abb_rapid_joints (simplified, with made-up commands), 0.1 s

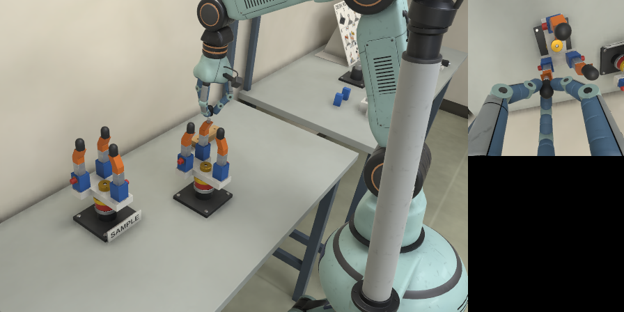R joints -5 9 100 -1 62 -40, 441 38 1058, 0 0 -100, 70 71 0, 14, tips 0 -14 146, 14 8 146, -13 8 146. Torso joints 253. Base. Camera -138 848 1609, 43 -70 -57, -81 -58 11
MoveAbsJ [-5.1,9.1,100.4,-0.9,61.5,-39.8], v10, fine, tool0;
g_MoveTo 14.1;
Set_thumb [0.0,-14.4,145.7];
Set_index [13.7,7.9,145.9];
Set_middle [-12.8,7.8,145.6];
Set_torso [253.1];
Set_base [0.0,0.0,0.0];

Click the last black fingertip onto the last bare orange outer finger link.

MoveAbsJ [-5.1,9.5,100.7,-1.1,61.0,-39.7], v50, fine, tool0;
g_MoveTo 0.0;
Set_thumb [0.0,1.8,137.1];
Set_index [-6.5,-3.8,132.4];
Set_middle [7.0,-4.2,132.3];
Set_base [0.0,0.1,0.0];
